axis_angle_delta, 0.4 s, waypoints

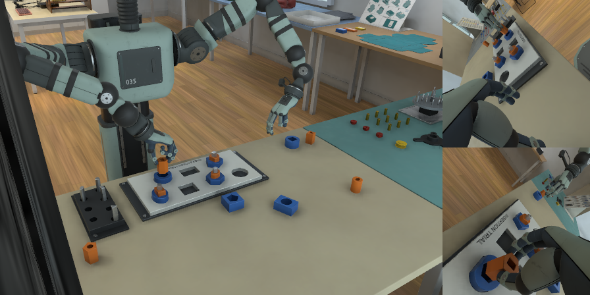R 373 -40 86, 0 1 -100, 0 100 1, 24, tips 13 20 104, 20 58 105, 6 57 105, -9 36 47. L 370 389 90, 0 -1 -100, -25 97 -1, 67, tips 13 1 104, 20 -79 105, 5 -79 105, -8 -34 55. Base. Camera 1344 -406 698, -75 44 -49, 50 87 1

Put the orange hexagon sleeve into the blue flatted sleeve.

right position: 0.0 0.0 0.1; gripper: 0.9; thumb: 0.1 1.0 -0.2; index: -0.1 -0.5 -0.1; middle: 0.0 -0.6 -0.2; ring: 0.0 -0.1 0.0
left position: 0.0 7.0 -1.5; rotation: 0.08 -0.02 1.00 7.4; gripper: 6.7; thumb: 0.0 0.0 0.0; index: 0.0 0.0 0.0; middle: 0.0 0.0 0.0; ring: 0.0 0.0 0.0
base: 0.0 0.0 0.0
